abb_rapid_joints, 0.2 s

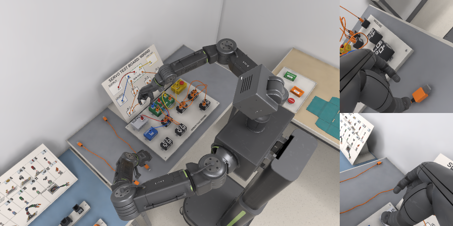R joints 94 21 -99 89 83 -40 53, 552 84 1072, -20 37 -91, 88 48 0, 21, tips 12 16 105, 13 63 105, 5 36 62, -8 34 56, -18 33 50. L joints 81 63 -122 98 129 -37 -95, 412 253 846, 8 -1 -100, 11 99 0, 17, tips 12 -18 104, 13 -59 105, 6 -36 62, -9 -34 56, -18 -33 50. Torso joints 789. Base. Camera -25 522 2067, 38 -40 -84, -75 -67 -2
T_ROB_R: MoveAbsJ [94.1,21.2,-99.1,89.1,83.2,-39.6,52.8], vmax, fine, tool0;
T_ROB_R: g_MoveTo 21.2;
T_ROB_R: Set_thumb [12.2,15.9,104.7];
T_ROB_R: Set_index [12.8,63.0,105.3];
T_ROB_R: Set_middle [5.1,36.4,61.9];
T_ROB_R: Set_ring [-8.4,33.7,55.5];
T_ROB_R: Set_little [-17.8,32.7,50.2];
T_ROB_L: MoveAbsJ [81.3,63.1,-121.7,98.1,128.8,-36.8,-95.5], vmax, fine, tool0;
T_ROB_L: g_MoveTo 17.2;
T_ROB_L: Set_thumb [12.4,-18.1,104.2];
T_ROB_L: Set_index [12.9,-59.4,105.1];
T_ROB_L: Set_middle [5.5,-36.4,62.0];
T_ROB_L: Set_ring [-8.6,-33.9,55.5];
T_ROB_L: Set_little [-18.3,-32.7,50.5];
Set_torso [788.6];
Set_base [0.0,0.0,0.0];

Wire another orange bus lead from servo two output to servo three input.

T_ROB_R: g_MoveTo 21.3;
T_ROB_R: Set_thumb [12.4,15.8,104.7];
T_ROB_R: Set_middle [5.1,36.4,62.0];
T_ROB_R: Set_ring [-8.5,34.3,54.7];
T_ROB_R: Set_little [-17.3,32.8,49.6];
T_ROB_L: MoveAbsJ [76.8,61.2,-120.2,94.8,130.3,-35.3,-98.8], vmax, fine, tool0;
T_ROB_L: g_MoveTo 14.1;
T_ROB_L: Set_thumb [12.5,-19.5,104.6];
T_ROB_L: Set_index [12.5,-58.5,105.6];
T_ROB_L: Set_middle [5.5,-36.4,62.1];
T_ROB_L: Set_ring [-7.6,-33.9,55.5];
T_ROB_L: Set_little [-17.3,-32.7,49.5];
Set_base [0.1,-0.1,0.0];
